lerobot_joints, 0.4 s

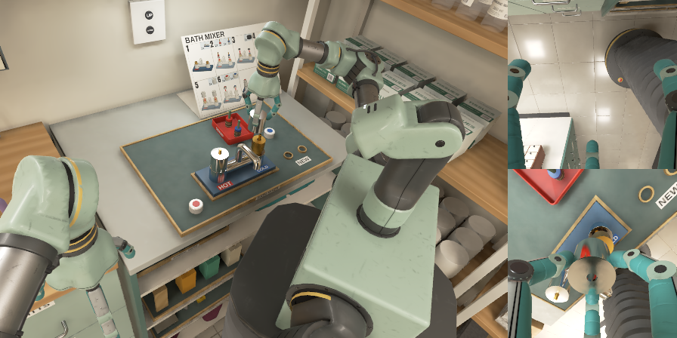R joints 114 76 -98 114 -123 126 12, 383 -417 209, 1 0 -100, -95 30 -1, 45, tips 0 -32 146, 26 15 146, -26 15 146. L joints 115 54 -88 121 -110 126 -64, 378 247 271, 0 0 -100, 0 -100 0, 142, tips 0 82 147, 71 -41 147, -71 -41 147. Torso joints 376. Base. Camera 115 401 818, 21 -69 -69, -90 -42 14
{"right_j1.pos": 114.1, "right_j2.pos": 76.2, "right_j3.pos": -97.7, "right_j4.pos": 114.4, "right_j5.pos": -123.4, "right_j6.pos": 126.4, "right_j7.pos": 11.5, "right_grip.pos": 32, "right_thumb_x.pos": 0.0, "right_thumb_y.pos": -31.8, "right_thumb_z.pos": 146.1, "right_index_x.pos": 26.3, "right_index_y.pos": 15.3, "right_index_z.pos": 146.2, "right_middle_x.pos": -25.8, "right_middle_y.pos": 14.8, "right_middle_z.pos": 146.1, "left_j1.pos": 115.3, "left_j2.pos": 53.6, "left_j3.pos": -88.1, "left_j4.pos": 121.2, "left_j5.pos": -109.6, "left_j6.pos": 125.6, "left_j7.pos": -64.0, "left_grip.pos": 100, "left_thumb_x.pos": 0.0, "left_thumb_y.pos": 82.0, "left_thumb_z.pos": 146.6, "left_index_x.pos": 71.1, "left_index_y.pos": -41.1, "left_index_z.pos": 146.5, "left_middle_x.pos": -71.1, "left_middle_y.pos": -41.0, "left_middle_z.pos": 146.5, "t1.pos": 375.9, "forward.pos": 0.0, "left.pos": 0.0, "turn_left.pos": 0.0}

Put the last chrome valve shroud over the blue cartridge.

{"right_j1.pos": 109.9, "right_j2.pos": 79.4, "right_j3.pos": -97.9, "right_j4.pos": 119.3, "right_j5.pos": -122.8, "right_j6.pos": 121.4, "right_j7.pos": 14.2, "right_grip.pos": 22, "right_thumb_x.pos": 0.0, "right_thumb_y.pos": -15.8, "right_thumb_z.pos": 140.4, "right_index_x.pos": 6.1, "right_index_y.pos": 2.6, "right_index_z.pos": 137.1, "right_middle_x.pos": -6.0, "right_middle_y.pos": 3.6, "right_middle_z.pos": 137.5, "left_j1.pos": 115.3, "left_j2.pos": 53.6, "left_j3.pos": -88.2, "left_j4.pos": 121.2, "left_j5.pos": -109.7, "left_j6.pos": 125.6, "left_j7.pos": -64.1, "left_grip.pos": 100, "left_thumb_x.pos": 0.0, "left_thumb_y.pos": 82.0, "left_thumb_z.pos": 146.6, "left_index_x.pos": 71.1, "left_index_y.pos": -41.1, "left_index_z.pos": 146.5, "left_middle_x.pos": -71.1, "left_middle_y.pos": -41.0, "left_middle_z.pos": 146.5, "t1.pos": 375.9, "forward.pos": -0.1, "left.pos": -0.1, "turn_left.pos": 0.0}
